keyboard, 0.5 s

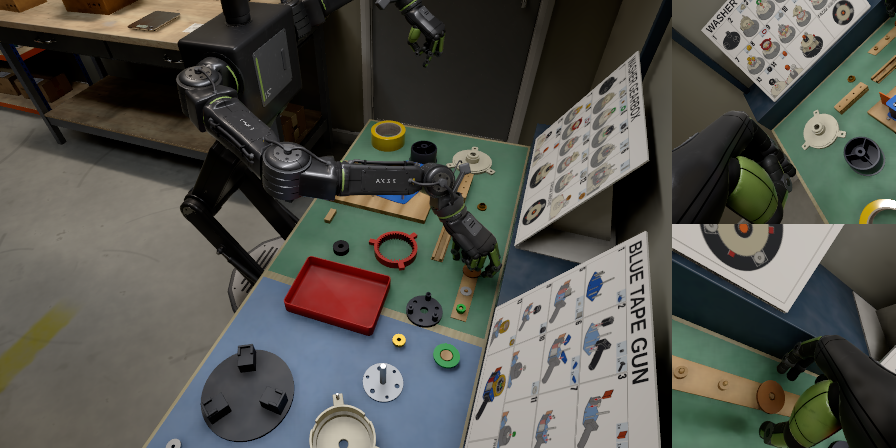R 247 762 629, -1 100 -1, 78 0 -63, 56, tips 15 11 125, 24 82 126, 6 82 125, -10 40 66, -21 39 60. L 204 540 1151, 0 100 0, -83 0 55, 0, tips 21 -44 80, 17 -48 124, 6 -43 75, -10 -40 66, -22 -39 60. Base. Camera 799, -5 70 71, 100 7 0

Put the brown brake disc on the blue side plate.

R> d2 f15 s1
